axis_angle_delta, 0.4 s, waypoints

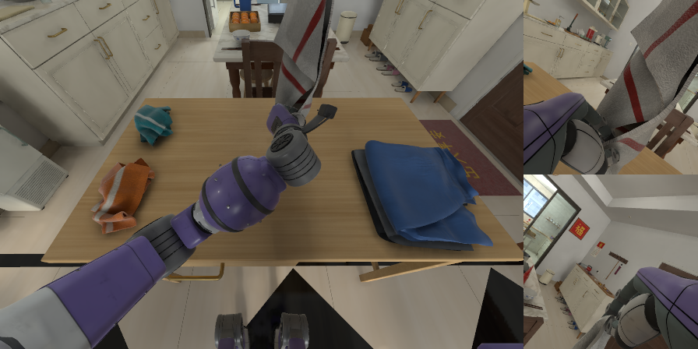R 621 -107 1258, 48 -37 -80, 64 -47 61, 0, tips 14 51 120, 21 59 126, 4 50 122, -12 50 122. L 576 -99 919, 65 -60 -47, -70 -71 -5, 0, tips 16 -45 121, 21 -57 125, 3 -56 124, -12 -52 122. Base. Head 0 54. Camera 182 0 1215, 58 0 -81, 0 -100 0

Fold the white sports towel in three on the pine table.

right position: 0.2 -2.9 -2.3; rotation: 0.09 0.39 0.92 9.4; thumb: 0.7 2.8 -1.9; index: -0.2 -2.7 -1.3; middle: 0.1 -0.7 -0.4
left position: 0.5 6.9 0.1; rotation: 0.87 0.06 -0.49 14.1; thumb: 0.5 -3.2 -2.0; index: -0.2 2.6 -1.2; middle: 0.1 1.0 -0.5; ring: 0.0 0.0 0.0
base: 0.0 0.0 0.0
